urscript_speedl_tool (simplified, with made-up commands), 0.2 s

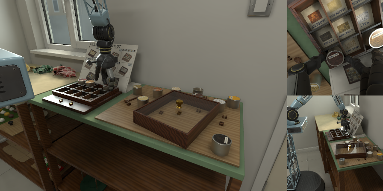R -202 312 877, -2 100 4, -53 -4 85, 62, tips 0 -44 175, 30 113 166, 0 42 178, -30 115 165. Base. Camera 381, 0 40 92, 100 0 0

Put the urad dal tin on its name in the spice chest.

speedl(in_tool([-0.011, -0.011, -0.068, 0.00, 0.00, 0.00]), a=5)
rq_move(146)
set_thumb([0.000, -0.005, 0.000])
set_index([0.000, 0.032, -0.019])
set_middle([0.000, 0.000, 0.000])
set_ring([0.000, 0.019, -0.017])
set_base([0.000, 0.000, 0.00])
